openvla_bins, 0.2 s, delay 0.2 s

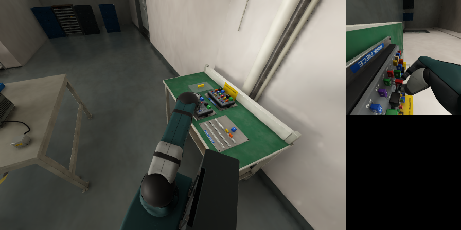R 239 -108 1128, 65 18 74, -34 -80 49, 0, tips 11 35 124, 17 55 126, 6 44 68. Base. Head -68 46. Camera 1618, 0 -69 -72

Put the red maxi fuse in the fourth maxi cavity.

128 129 129 128 128 128 0 128 128 128 128 128 128 128 128 128 128 128 128 128 128
